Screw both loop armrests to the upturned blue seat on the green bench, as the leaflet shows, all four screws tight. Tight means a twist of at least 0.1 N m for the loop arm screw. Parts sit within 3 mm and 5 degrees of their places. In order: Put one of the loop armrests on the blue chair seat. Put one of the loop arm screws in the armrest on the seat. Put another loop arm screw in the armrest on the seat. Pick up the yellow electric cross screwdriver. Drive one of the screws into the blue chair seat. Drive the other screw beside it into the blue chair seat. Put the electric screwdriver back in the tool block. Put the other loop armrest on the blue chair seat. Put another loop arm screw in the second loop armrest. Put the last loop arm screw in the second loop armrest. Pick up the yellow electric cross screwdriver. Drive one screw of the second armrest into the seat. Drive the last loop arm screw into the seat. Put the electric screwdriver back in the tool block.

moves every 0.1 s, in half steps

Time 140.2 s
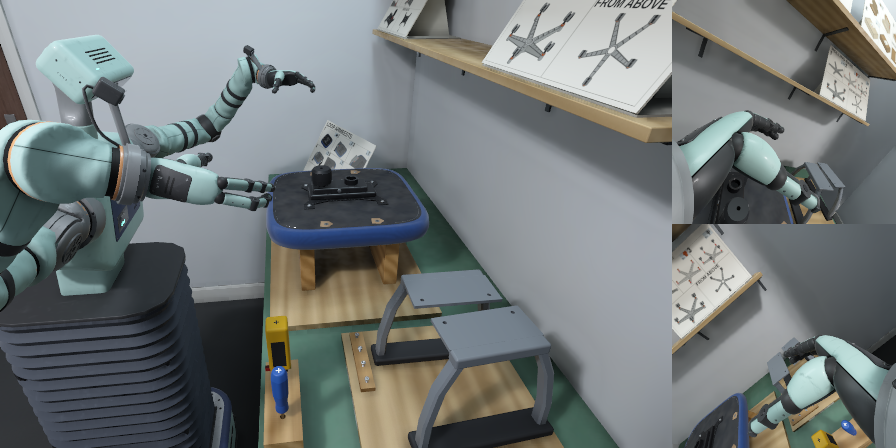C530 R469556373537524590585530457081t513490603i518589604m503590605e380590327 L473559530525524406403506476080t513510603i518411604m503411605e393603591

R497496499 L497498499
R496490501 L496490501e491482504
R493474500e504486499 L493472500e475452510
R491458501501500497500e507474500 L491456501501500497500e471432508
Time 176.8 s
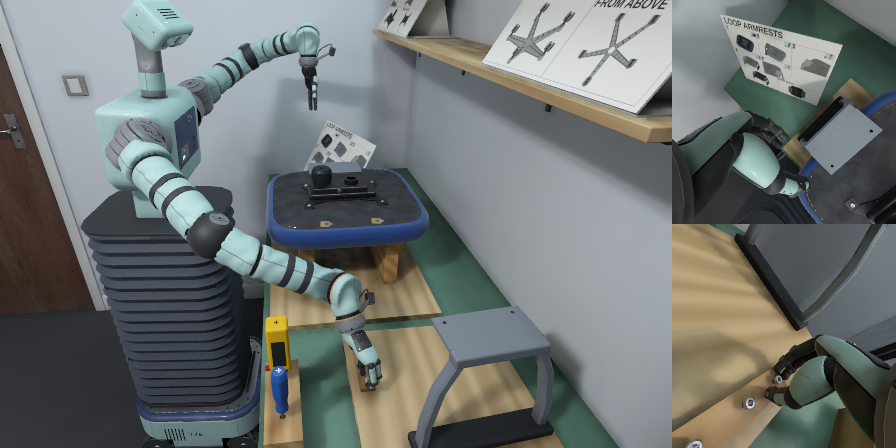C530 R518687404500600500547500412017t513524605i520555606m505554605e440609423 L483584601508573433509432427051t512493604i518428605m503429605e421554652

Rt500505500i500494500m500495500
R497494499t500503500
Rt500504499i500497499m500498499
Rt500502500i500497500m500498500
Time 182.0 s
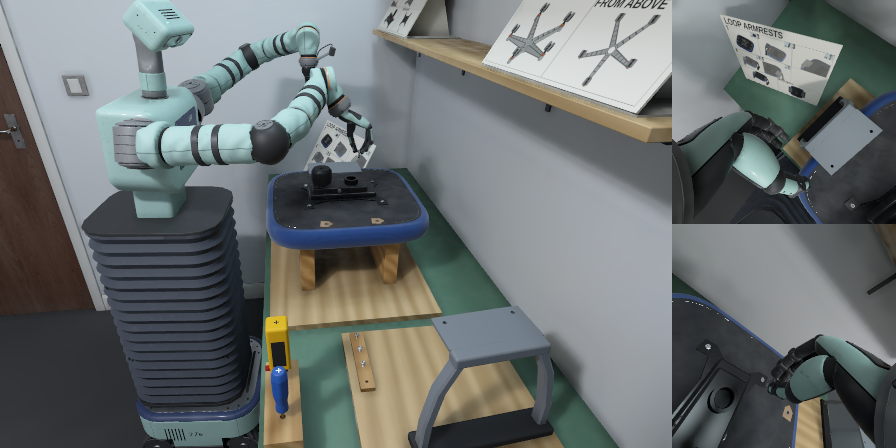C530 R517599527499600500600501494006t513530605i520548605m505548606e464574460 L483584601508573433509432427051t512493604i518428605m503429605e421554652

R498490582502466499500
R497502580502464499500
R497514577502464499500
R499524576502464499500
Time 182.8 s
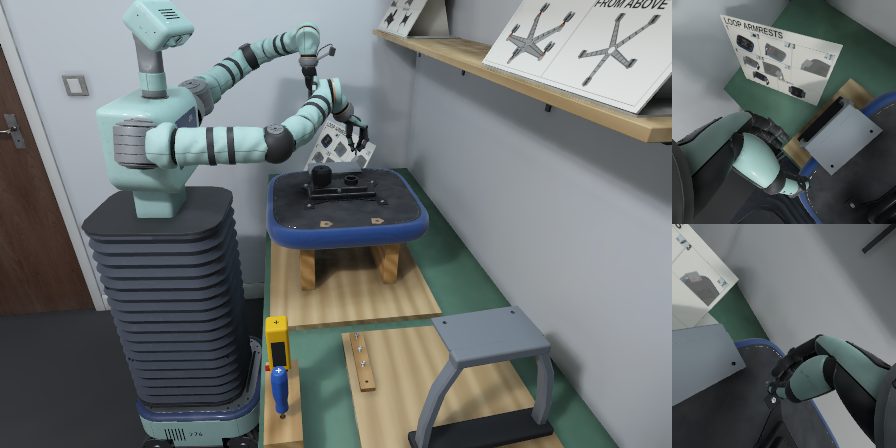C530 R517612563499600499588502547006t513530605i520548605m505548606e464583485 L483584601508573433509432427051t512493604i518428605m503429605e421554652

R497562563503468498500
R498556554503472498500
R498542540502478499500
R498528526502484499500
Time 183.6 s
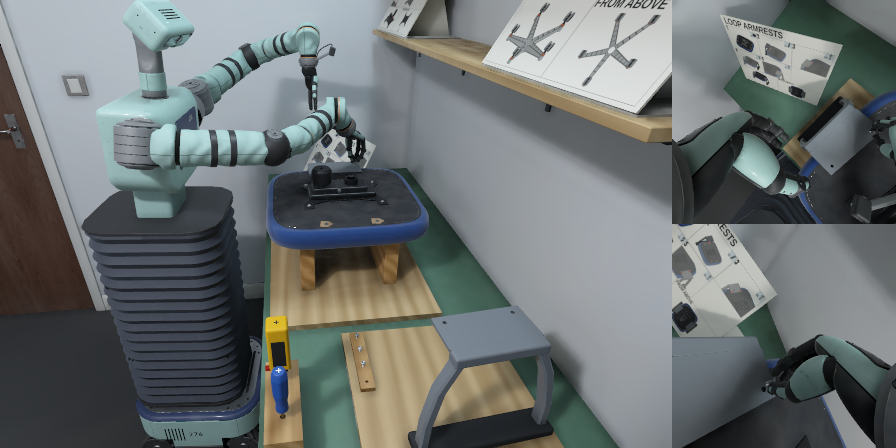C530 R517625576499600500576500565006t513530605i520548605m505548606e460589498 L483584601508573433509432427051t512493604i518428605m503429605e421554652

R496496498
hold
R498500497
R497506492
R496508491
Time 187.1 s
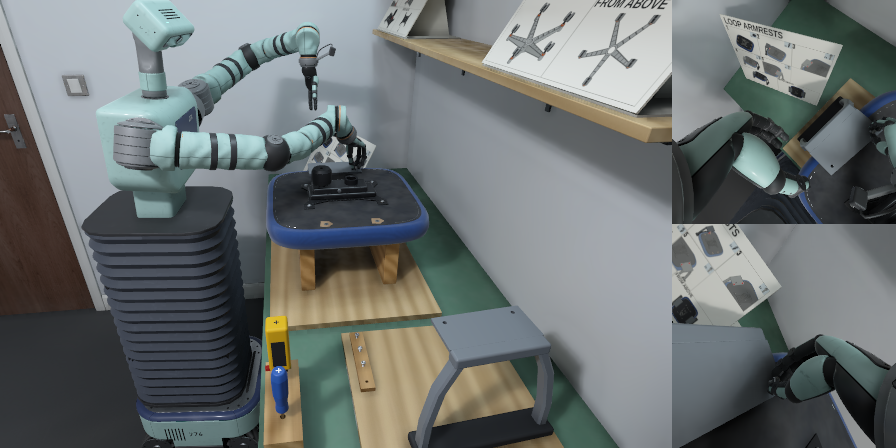C530 R517630575499600500576500565006t513530605i520548605m505548606e460592497 L483584601508573433509432427051t512493604i518428605m503429605e421554652

R495496496
R494498495
R494500495
hold
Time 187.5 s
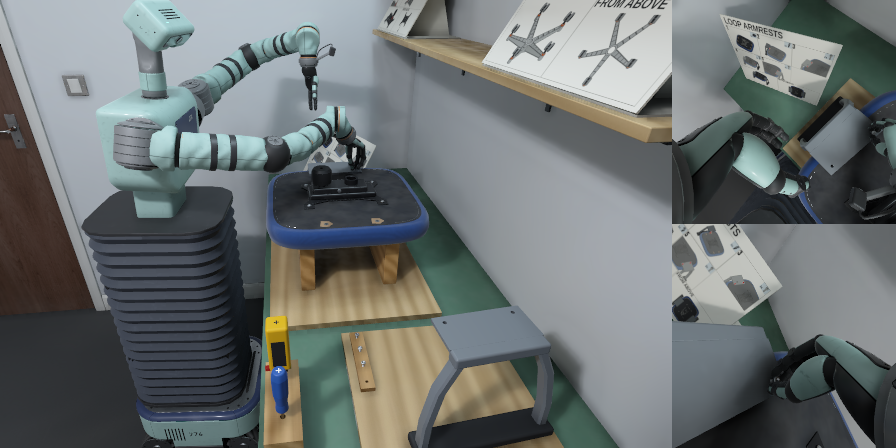C530 R517631574500600500576500565006t513530605i520548605m505548606e460593496 L483584601508573433509432427051t512493604i518428605m503429605e421554652

R496498498
R496500498
hold
hold
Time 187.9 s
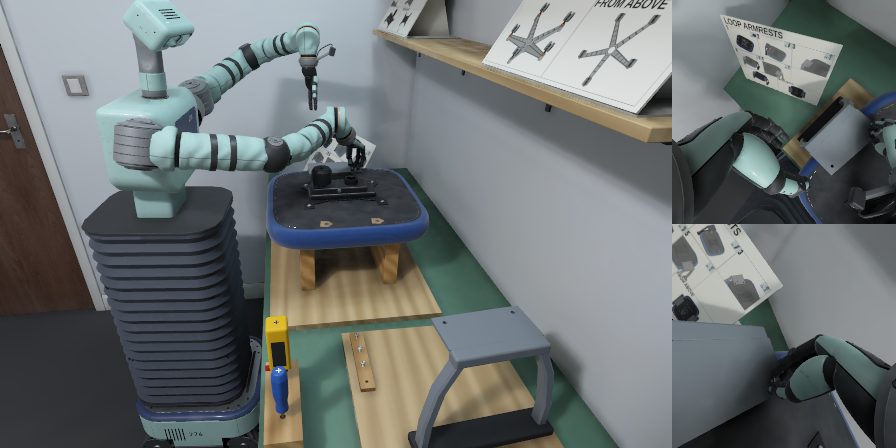C530 R517631575500600500576500565006t513530605i520548605m505548606e460593496 L483584601508573433509432427051t512493604i518428605m503429605e421554652

hold
hold
Rt500501500
Rt500499500i500501500m500501500
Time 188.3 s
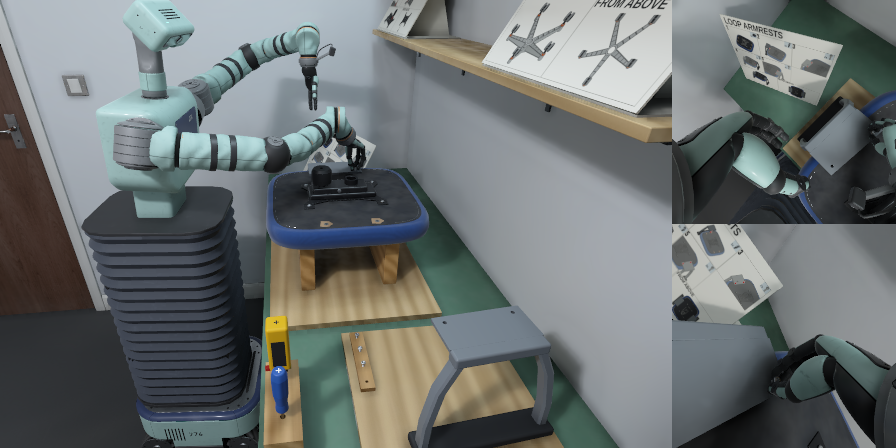C530 R517631575500600500576500565006t513530605i520548605m505548606e460593496 L483584601508573433509432427051t512493604i518428605m503429605e421554652

Rt500498500i500502500m500502500
Rt500497500i500503500m500503500
Rt500496500i500504500m500504500
Rt500493500i500506500m500506500
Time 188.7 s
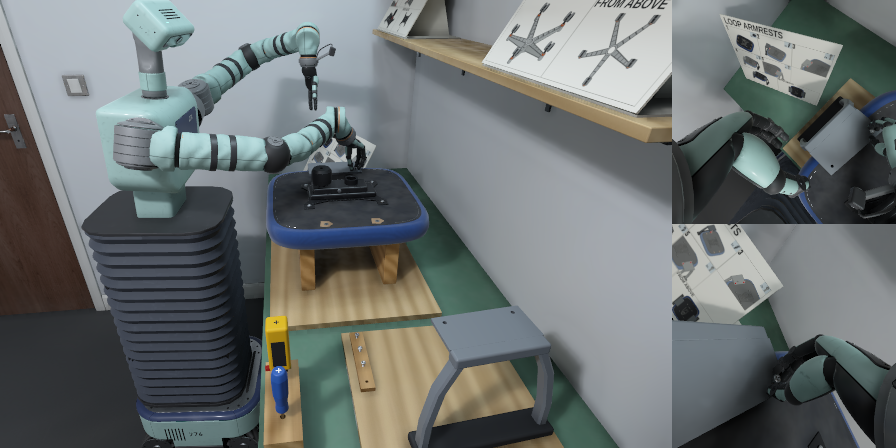C530 R517631575499600500576500565013t513527605i520552605m505552606e460593496 L483584601508573433509432427051t512493604i518428605m503429605e421554652

Ri500505500
Rt500497500
Ri500501501
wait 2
R496496498
R496494498
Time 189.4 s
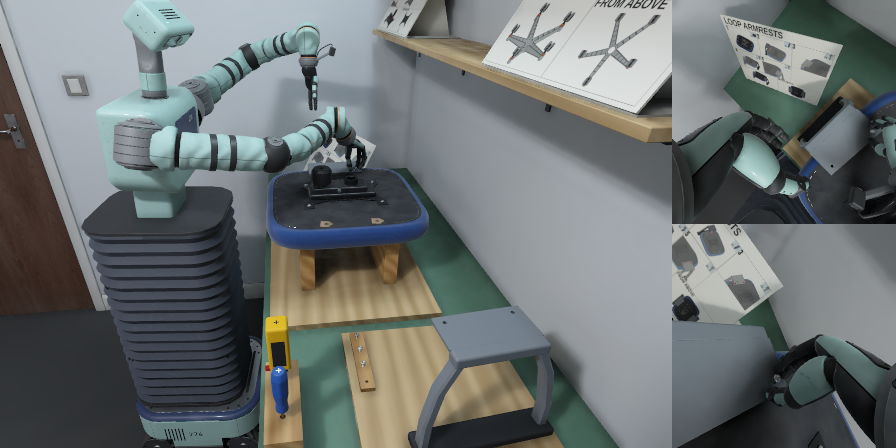C530 R517631575500600500576500565021t512522605i520556606m505556606e460593496 L483584601508573433509432427051t512493604i518428605m503429605e421554652

R495484493i500500499
R497468488500502500500
R497454475500508500500
R498444458500514500500
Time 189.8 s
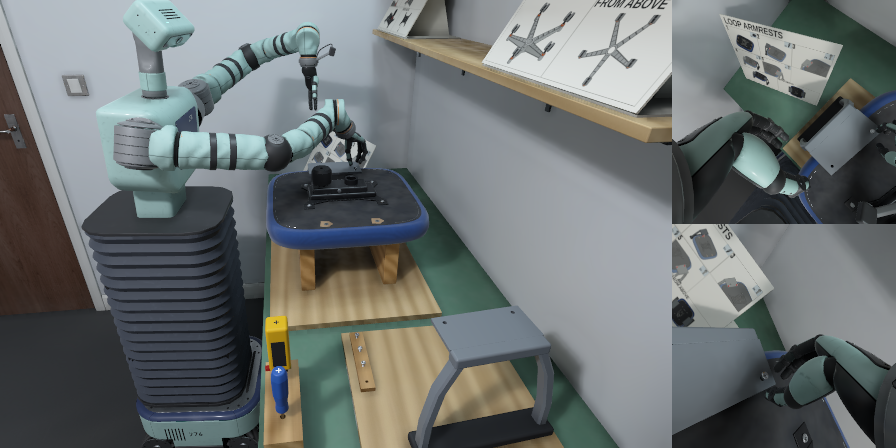C530 R517625572500600500578500563021t512522605i520556605m505556606e462591493 L483584601508573432509432427051t512493604i518428605m503429605e421554652

R497436446500520500500
R498428436500524500500
R497424429498526501500
R497424425498526501500
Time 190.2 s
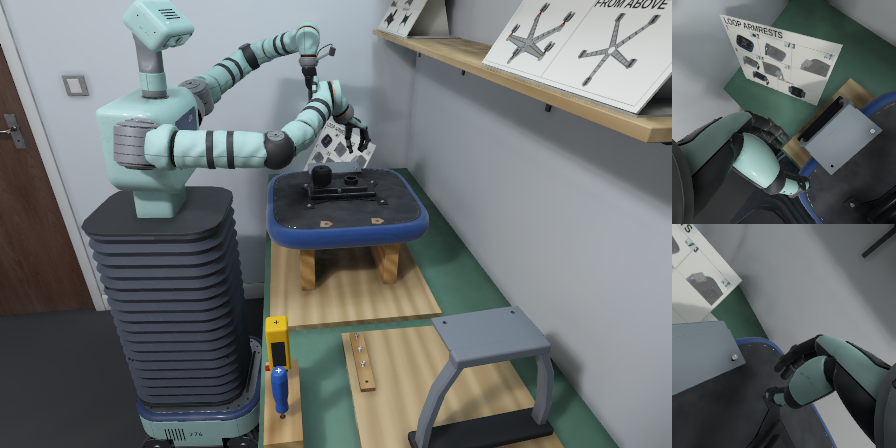C530 R517608557500600500589500546021t512523605i520556605m505556606e465585482 L483584601508573432509432427051t512493604i518428605m503429605e421554652

R496432420500528500500e507460447
R495444411498530501500e504464442
R497462403498532501500e499474435
R498482397498534501500
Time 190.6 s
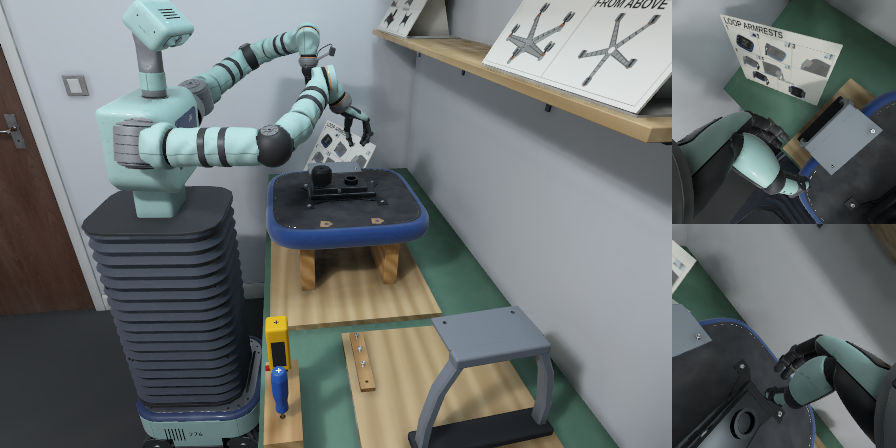C530 R516599537501600500597499524021t512523605i520556605m505556606e465578467 L483584601508573432509432427051t512493604i518428605m503429605e421554652

R498500397499532503500
R498518397498532501500
R497532400498530501500
R498538405498528501500
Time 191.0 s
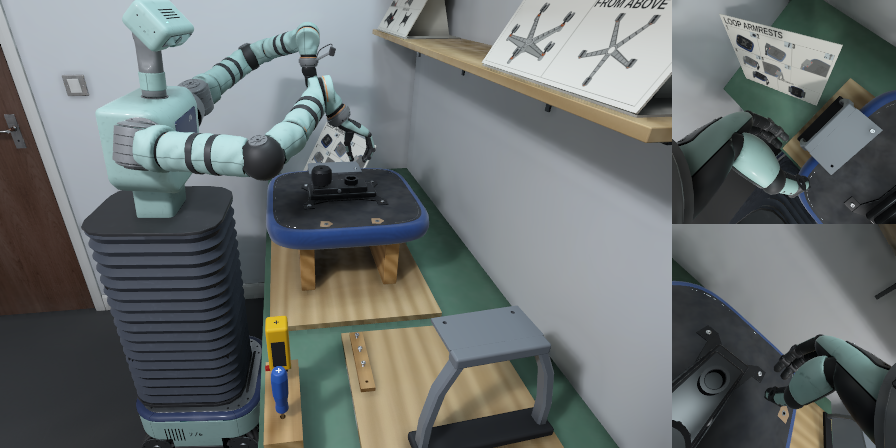C530 R516604515500600500600500501021t512523605i520556605m505556606e462579451 L483584601508573432509432427051t512493604i518428605m503429605e421554652

R498542405498528501500
R498544405500528500500
R497544407500528500500
R497544407499528503500
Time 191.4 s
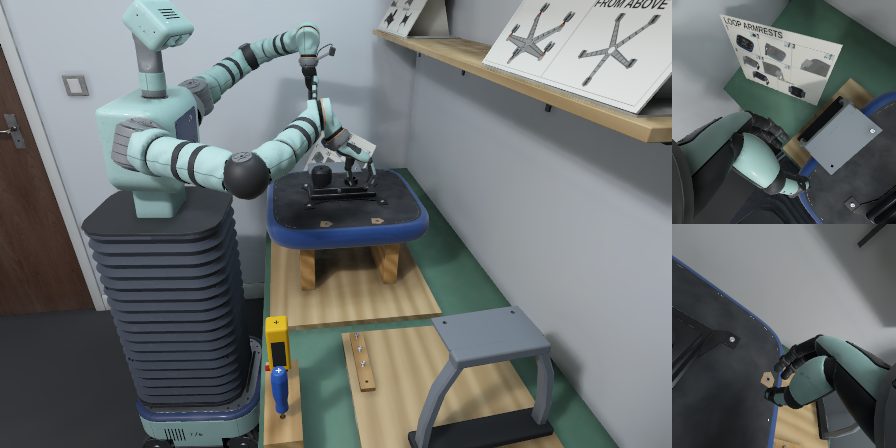C530 R516614494500600500598500479021t512523605i520556605m505556606e456583436 L483584601508573432509432427051t512493604i518428605m503429605e421554652

R497544407499528503500
R497544410498526501500
R497546410499524498500
R498548412500520500500
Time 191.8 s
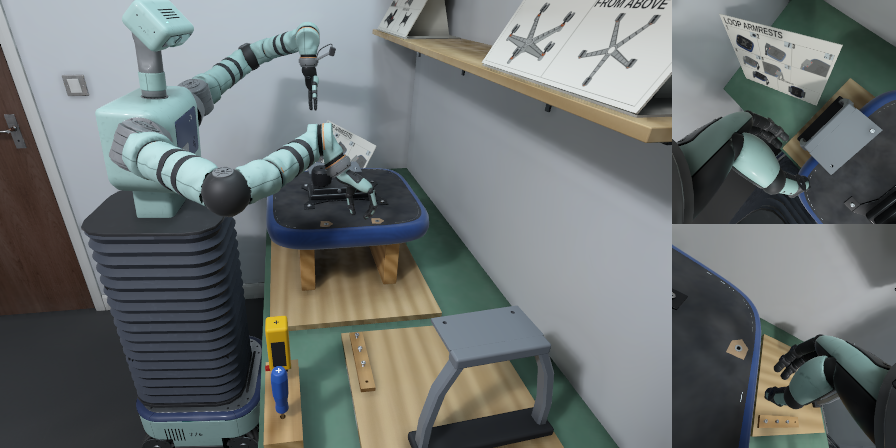C530 R516625474500600500592500461021t512523605i520556605m505556606e449586425 L483584601508573433509432427051t512493604i518428605m503429605e421554652

R496552413498518501500
R497554415497516499500
R497556417500514500500
R498560419500510500500
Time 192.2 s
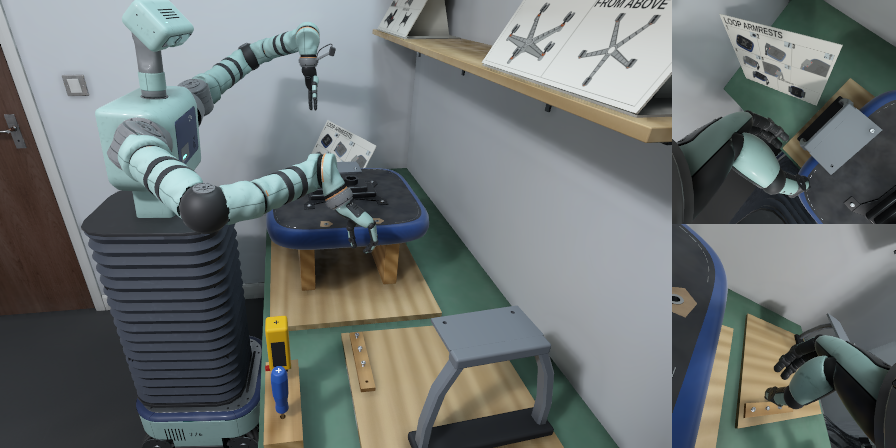C530 R516636457499600500587501451021t512523605i520556605m505556606e441591417 L483584601508573433509432427051t512493604i518428605m503429605e421554652

R497562422499508498500
R497562422499506498500
R497564425500504500500
R497564425
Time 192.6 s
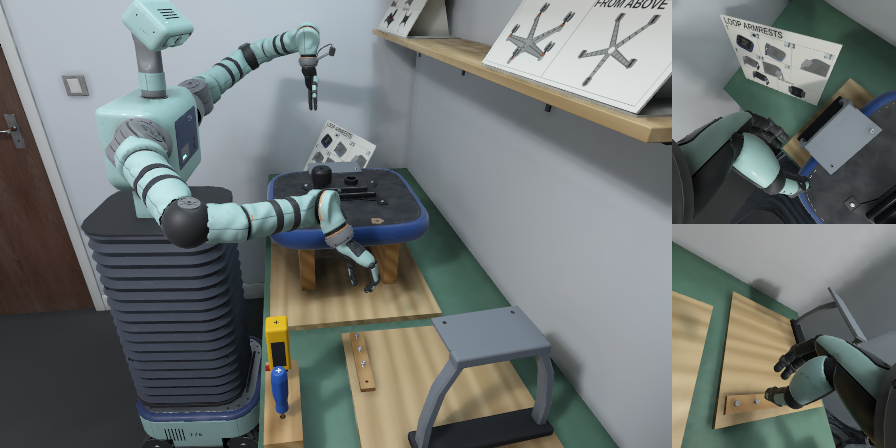C530 R516653438499600500585501447021t512523605i520556605m505556606e434596412 L483584601508573433509432427051t512493604i518428605m503429605e421554652

R497564425
R497566425499502498500
R497562429499504498500
R498556436
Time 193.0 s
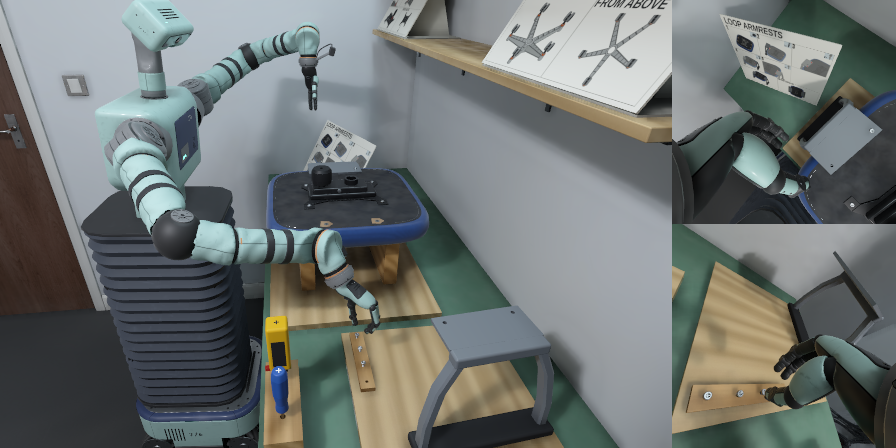C530 R516668421499600500584500446021t512523605i520556605m505556606e429601410 L483584601508573433509432427051t512493604i518428605m503429605e421554652

R498546448
R498532462
R498518479500502500500
hold
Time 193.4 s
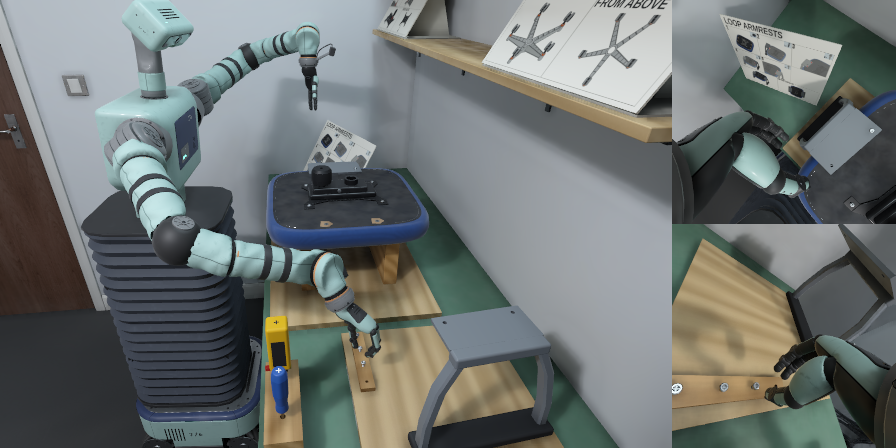C530 R516675414499600500584501445021t512523605i520556605m505556606e428604411 L483584601508573433509432427051t512493604i518428605m503429605e421554652

R498498501
hold
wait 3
R499496503
hold
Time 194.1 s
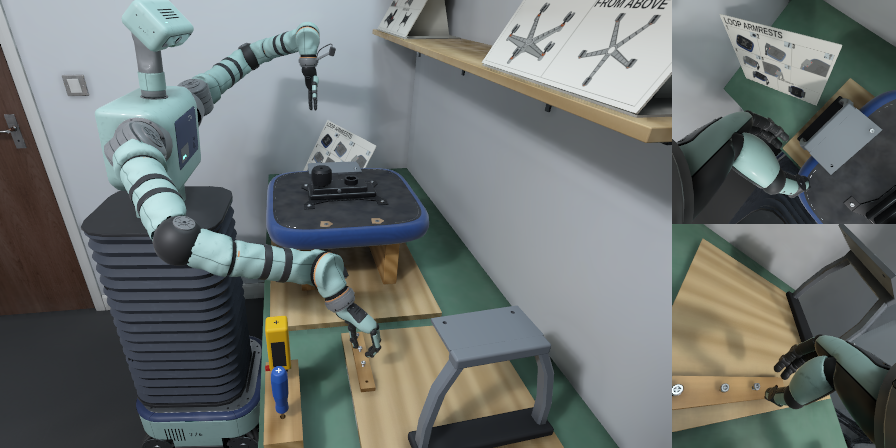C530 R516675414499600500583500445021t512523605i520556605m505556606e428604411 L483584601508573433509432427051t512493604i518428605m503429605e421554652

hold
hold
R499514503501500497500
R499532503
R499530503
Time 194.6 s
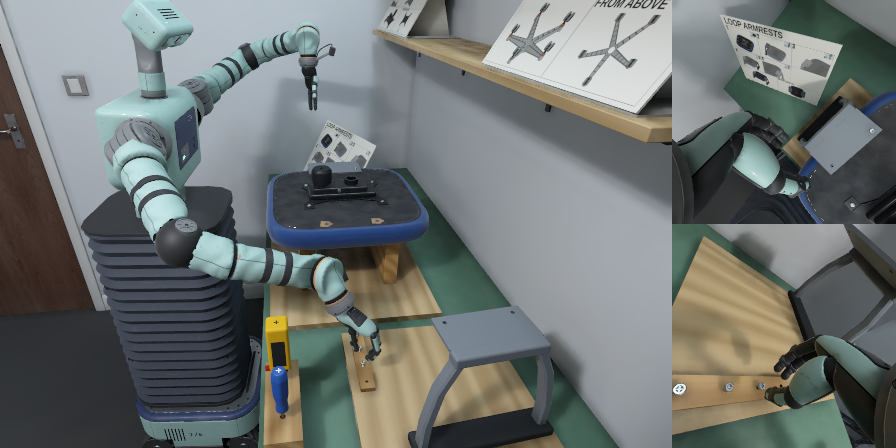C530 R516679415500600500583500445021t512523605i520556605m505556606e429607412 L483584601508573433509432427051t512493604i518428605m503429605e421554652

R499522503
R497520502
R496518501
R498514501
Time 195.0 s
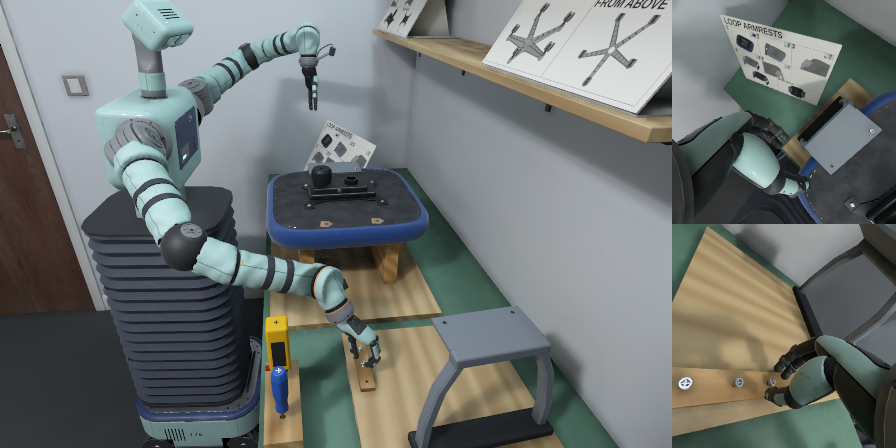C530 R516684415500600500583500445021t512523605i520556605m505556606e429610414 L483584601508573433509432427051t512493604i518428605m503429605e421554652

R498512501
R497508499
R497504499
Rt500500499
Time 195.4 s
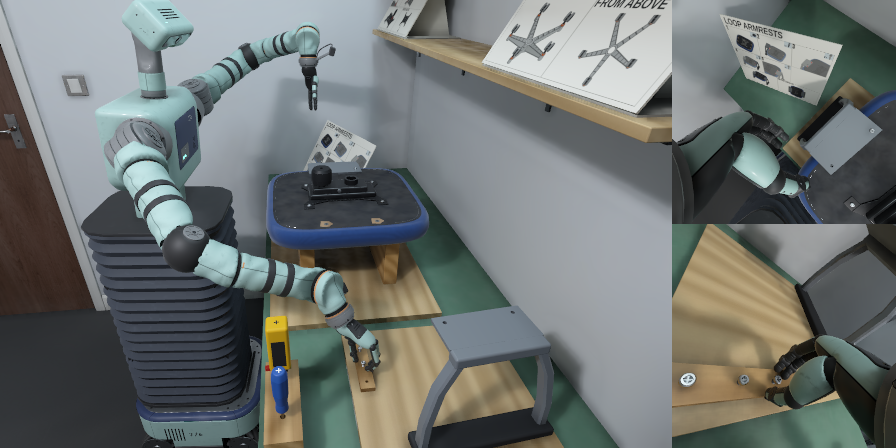C530 R516687415500600500583500445021t512523605i520556605m505556606e430611415 L483584601508573433509432427051t512493604i518428605m503429605e421554652

hold
R500500500
R500500500
Rt500502500i500498500m500497500
R497496499t500504500i500496500m500495500
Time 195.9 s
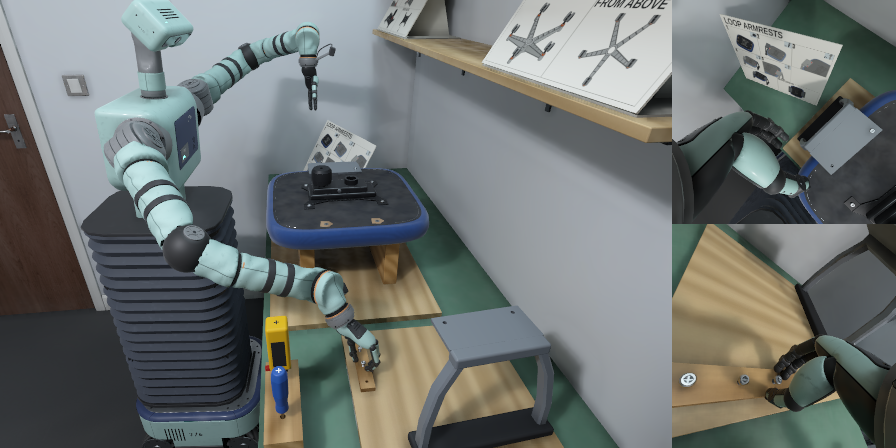C530 R516687415500600500583500445020t512522604i520555605m505555605e430611415 L483584601508573433509432427051t512493604i518428605m503429605e421554652

R497494499
R500492500t500504500i500496500m500495500
R498494501t500504500i500496500
Ri500496500
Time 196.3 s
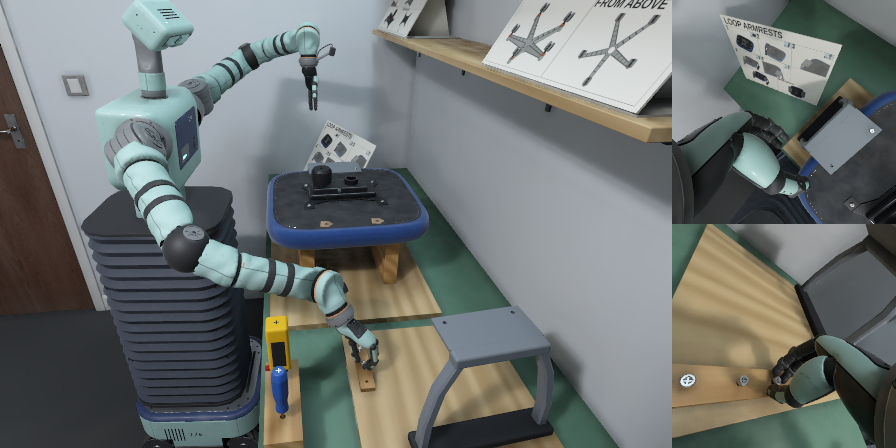C530 R516686415500600500583500445011t512527604i520551605m505549605e430611415 L483584601508573433509432427051t512493604i518428605m503429605e421554652

Rt500504500
Ri500499500m500498499
Rt500501500m500499500
Rt500501500i500499500
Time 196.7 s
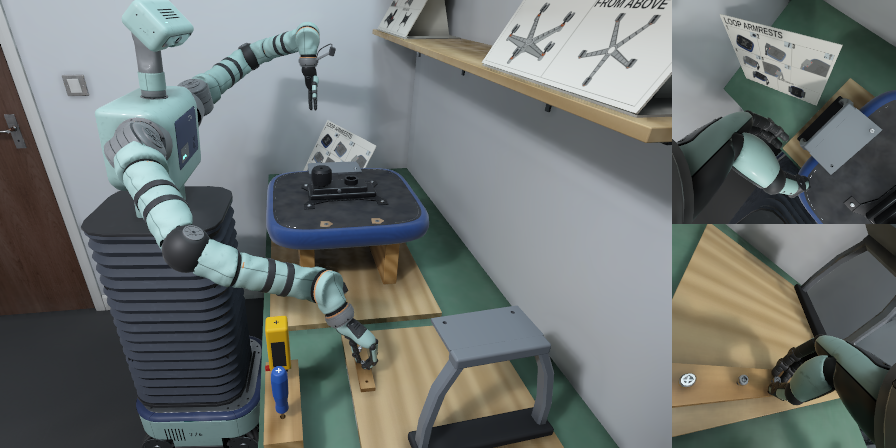C530 R516686415500600500583500445006t513530604i520549605m505548605e430611415 L483584601508573433509432427051t512493604i518428605m503429605e421554652

Rt501506498i499497499m500497499
hold
Ri499497499m500496498
Rm500497499
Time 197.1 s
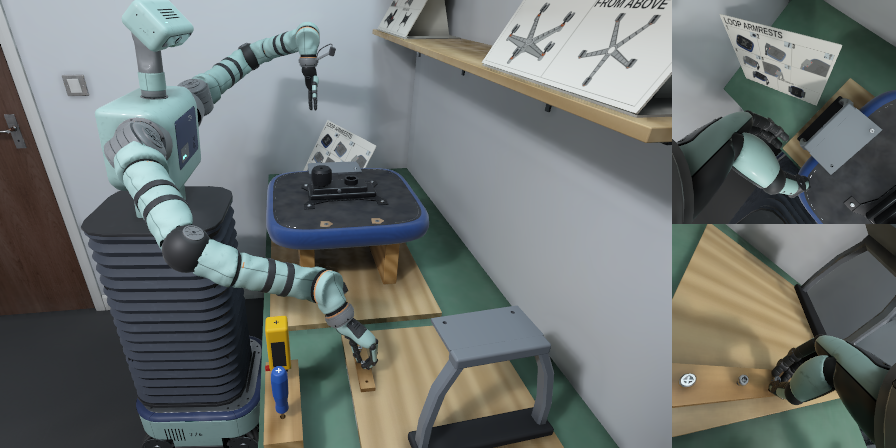C530 R516686415500600500583500445004t513531604i520548605m505547605e430611415 L483584601508573433509432427051t512493604i518428605m503429605e421554652

R498492501t500504499i500497499
R498486501
R497482499
R497480499
